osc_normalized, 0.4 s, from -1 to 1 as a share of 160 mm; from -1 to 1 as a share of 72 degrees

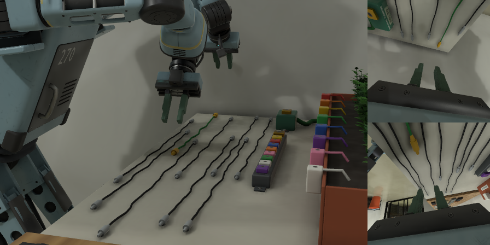R 382 -64 112, -7 -64 -76, 99 -11 0, 28. L 475 353 200, 7 64 -77, -99 11 0, 28. Base. Camera 606 -1312 386, -15 96 -22, 99 15 0

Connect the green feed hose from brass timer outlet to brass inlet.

[-0.009, 0.156, -0.043, -0.011, 0.006, -0.001, 0.49, -0.023, -0.004, -0.026, 0.000, 0.000, 0.000, 0.49, 0.000, 0.000, 0.000]
